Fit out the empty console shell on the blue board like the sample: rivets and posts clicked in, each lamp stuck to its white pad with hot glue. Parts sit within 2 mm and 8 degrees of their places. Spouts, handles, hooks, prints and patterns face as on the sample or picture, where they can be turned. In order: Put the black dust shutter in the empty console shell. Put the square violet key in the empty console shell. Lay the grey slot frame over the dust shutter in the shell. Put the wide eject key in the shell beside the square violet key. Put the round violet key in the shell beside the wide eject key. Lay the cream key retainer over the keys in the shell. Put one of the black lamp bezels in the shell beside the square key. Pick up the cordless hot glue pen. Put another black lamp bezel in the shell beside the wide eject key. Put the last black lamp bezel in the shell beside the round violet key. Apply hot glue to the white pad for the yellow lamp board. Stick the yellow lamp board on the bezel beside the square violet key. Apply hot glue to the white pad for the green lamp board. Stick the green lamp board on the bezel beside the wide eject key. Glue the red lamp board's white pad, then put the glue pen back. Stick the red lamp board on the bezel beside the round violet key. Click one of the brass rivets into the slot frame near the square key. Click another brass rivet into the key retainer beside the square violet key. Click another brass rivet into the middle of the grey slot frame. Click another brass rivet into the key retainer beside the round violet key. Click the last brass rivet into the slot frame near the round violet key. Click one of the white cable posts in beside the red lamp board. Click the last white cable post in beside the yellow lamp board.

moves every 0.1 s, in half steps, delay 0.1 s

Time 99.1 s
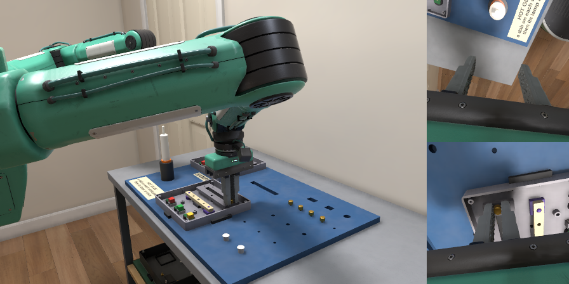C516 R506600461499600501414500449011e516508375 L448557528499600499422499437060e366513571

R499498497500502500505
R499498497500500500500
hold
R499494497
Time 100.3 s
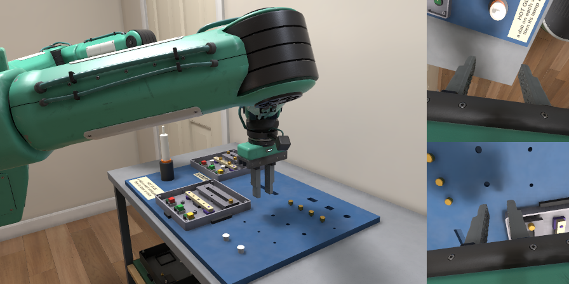C516 R531593452499600501414500449026e517507363 L448556528499600499422499437060e366513571

R606498457e503512488
R602500459
R588516463
R567530472498500499500
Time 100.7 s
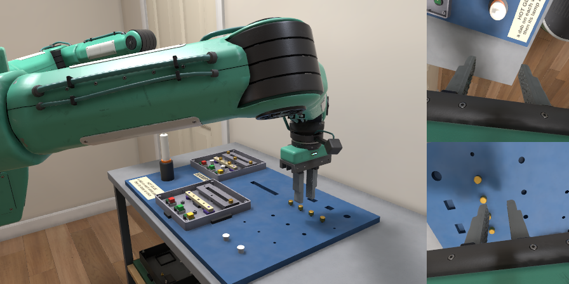C516 R552594444499600501414499449026e517510361 L448556528499600499422499437060e366513571

R539534483
R516530493
R501516498
hold
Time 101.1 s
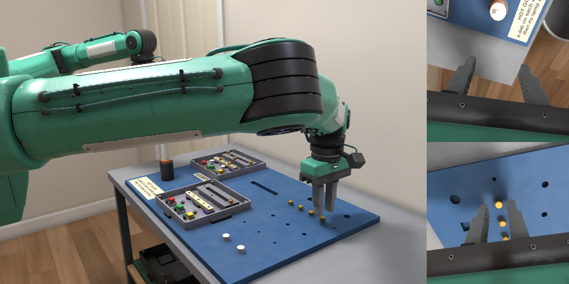C516 R558600442499600500414499449026e518515362 L448556528499600499422499437060e366513571

R498498499
hold
R498500499
R497506498501500498500
R497514498
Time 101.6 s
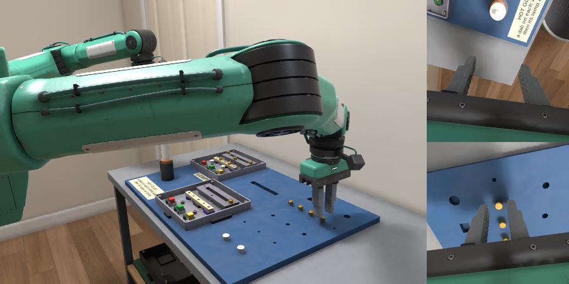C516 R558601442500600500414500449026e518515362 L448556528499600499422499437060e366513571

R498516499
R498514499
hold
hold
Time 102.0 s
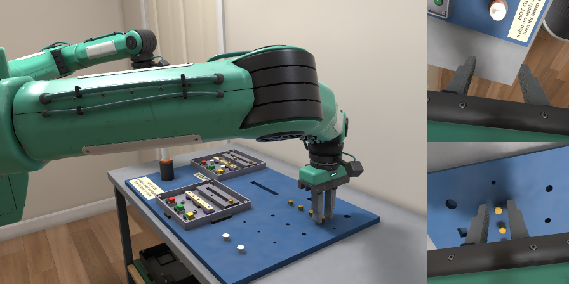C516 R558604442500600500414500449026e518516362 L448556528499600499422499437060e366513571

R498498499500500500474
hold
hold
hold
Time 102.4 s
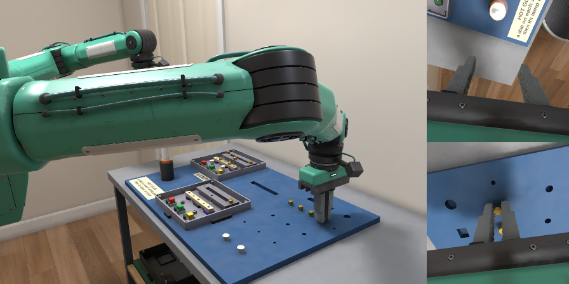C516 R558604442500600500414500449011e518516362 L448556528499600499422499437060e366513571

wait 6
R498484499
R496468500
R482452503
R462450510
R433466519e496470502
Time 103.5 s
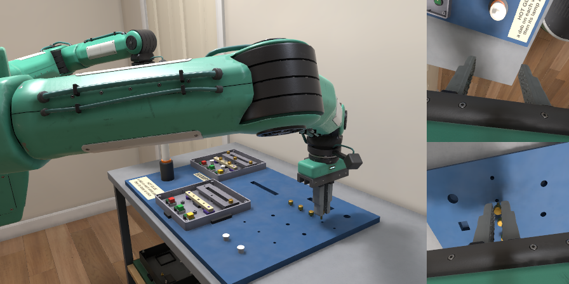C516 R555597442500600500414500449011e517512361 L448556528499600499422499437060e366513571

R409484526
R398494529
R398496529
R400498530
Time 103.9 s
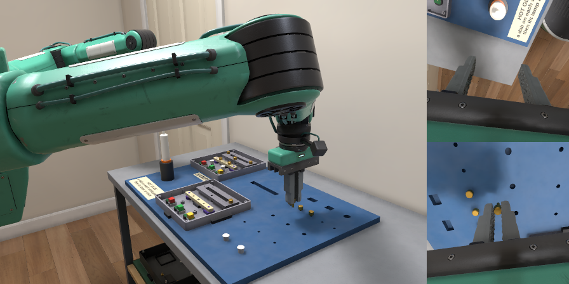C516 R537594448500600500414500449011e517507362 L448556529499600499422499437060e366513571

R398498529
R398498529500498500500e496484535
R398498529
R397498531
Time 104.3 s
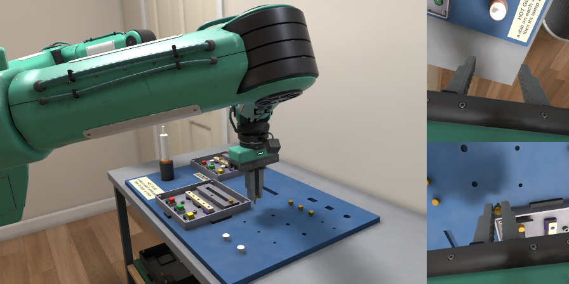C516 R515594455501600500414501448011e516503368 L448556528499600499422499437060e366513571

R401500528
R412500525
R426502520
R446506513
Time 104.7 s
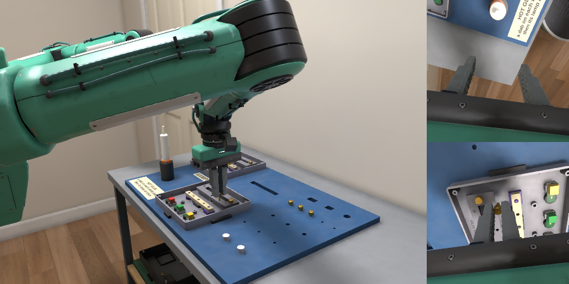C516 R495594461500600500414500448011e515502377 L448557529499600499422499437060e366513571

R468508507
R485504503
hold
hold
